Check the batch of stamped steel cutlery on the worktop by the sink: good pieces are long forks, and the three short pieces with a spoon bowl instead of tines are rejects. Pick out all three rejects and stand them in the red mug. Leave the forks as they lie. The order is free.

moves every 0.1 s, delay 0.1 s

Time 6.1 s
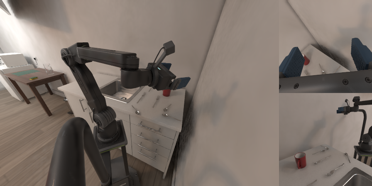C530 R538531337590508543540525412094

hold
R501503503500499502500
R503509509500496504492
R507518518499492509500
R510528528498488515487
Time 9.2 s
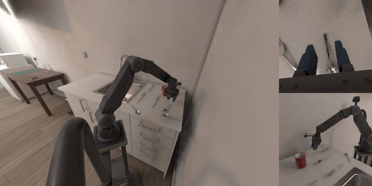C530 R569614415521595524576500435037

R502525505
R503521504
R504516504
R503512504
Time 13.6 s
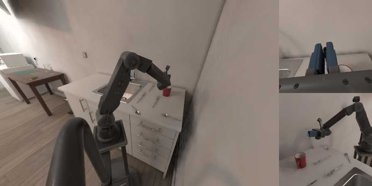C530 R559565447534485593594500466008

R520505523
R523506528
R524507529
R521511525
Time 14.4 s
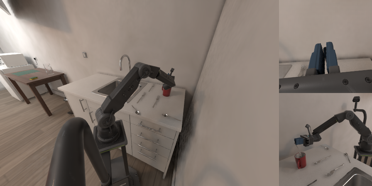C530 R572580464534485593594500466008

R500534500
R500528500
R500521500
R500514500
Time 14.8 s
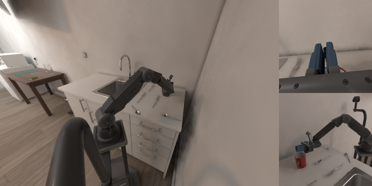C530 R572591464534485593594500466008

R500509500501500500514
hold
hold
hold
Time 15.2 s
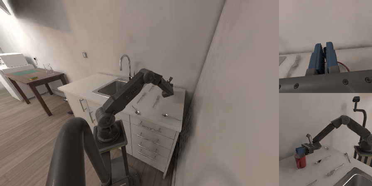C530 R572593464534484593594500466011

hold
hold
hold
hold
R499498496
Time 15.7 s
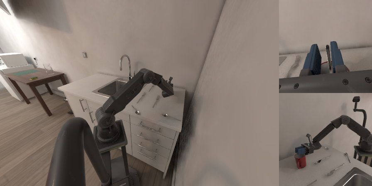C530 R572593464534484593594500466022

R496495490
R490492482498499501500
R483491476496497502508
R472491471494494504500
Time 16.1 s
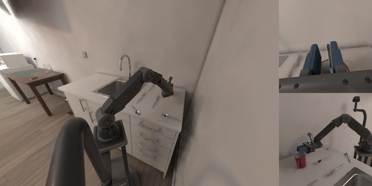C530 R568590456532487594595501467022

R461494469490491507514
R451500469485488509500
R445507470480485510516
R442514471476483510500
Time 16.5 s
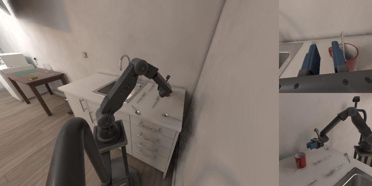C530 R548589443516511598598507483038

R442518471473483509500
R443522471470484506500
R444524470468484503500
R445524469467483499500
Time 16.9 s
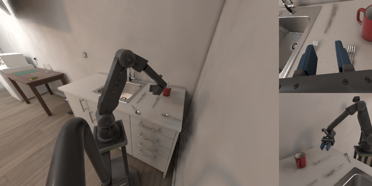C530 R527597432494546589599513500038

R446523468467483496500
R446523467468482492500
R448522467470481488500
R455519470475481486500
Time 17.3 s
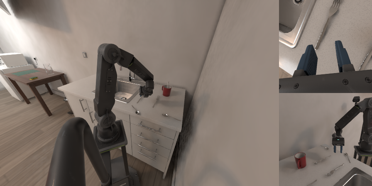C530 R503607418481582554598510520038

R462515475480482487500
R472510482486485490500
R483506489492490493500
R492503495497495497500
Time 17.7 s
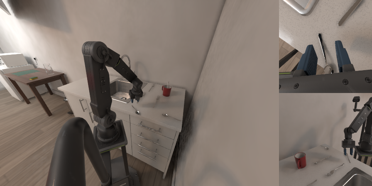C530 R488613408488596526591500542038

hold
R500500500500500500500
R500500500
hold
R500501500500500500497
R499505502
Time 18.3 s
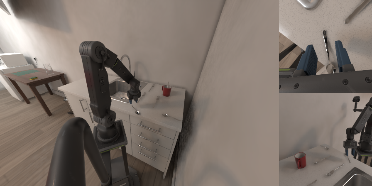C530 R487613408488596525590500544038

R498510504
R497516506500500500491
R496522508500500500491
R495523508
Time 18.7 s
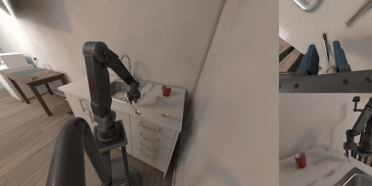C530 R486618410488596525590500543026

R496519507
R498513505
R499507503
R499503502
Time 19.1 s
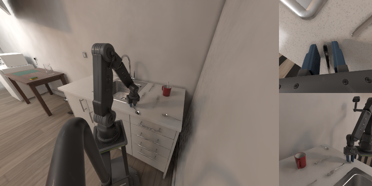C530 R485626412488596525590500544026

hold
R500501501500500500474
R500501500
hold
